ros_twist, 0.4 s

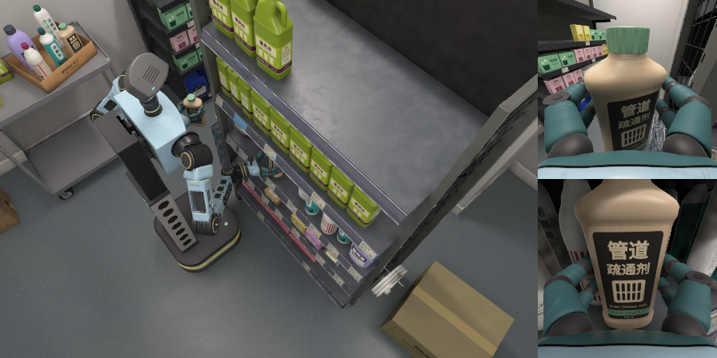R 403 -281 102, 94 -34 0, -34 -94 0, 81, tips 18 -48 131, 19 49 131, -19 49 131, -19 -47 131. L 286 198 135, 94 34 0, 34 -94 0, 79, tips 19 48 131, 19 -47 131, -19 -47 131, -19 47 131. Base. Camera -176 -1018 1655, 28 39 -88, 77 -63 -3

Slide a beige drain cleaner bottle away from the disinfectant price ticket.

right_twist: {linear: {x: 0.082, y: -0.132, z: 0.000}, angular: {x: -0.01, y: 0.01, z: 0.47}}
right_gripper: {position: 0.066}
right_thumb: {thumb_x: 0.000, thumb_y: 0.000, thumb_z: 0.000}
right_index: {index_x: 0.000, index_y: 0.000, index_z: 0.000}
right_middle: {middle_x: 0.000, middle_y: 0.000, middle_z: 0.000}
right_ring: {ring_x: 0.000, ring_y: 0.000, ring_z: 0.000}
left_twist: {linear: {x: 0.000, y: -0.001, z: 0.000}, angular: {x: 0.00, y: 0.00, z: 0.00}}
left_gripper: {position: 0.064}
left_thumb: {thumb_x: 0.000, thumb_y: 0.000, thumb_z: 0.000}
left_index: {index_x: 0.000, index_y: 0.000, index_z: 0.000}
left_middle: {middle_x: 0.000, middle_y: 0.000, middle_z: 0.000}
left_ring: {ring_x: 0.000, ring_y: 0.000, ring_z: 0.000}
cmd_vel: {linear: {x: 0.000, y: 0.000}, angular: {z: 0.000}}
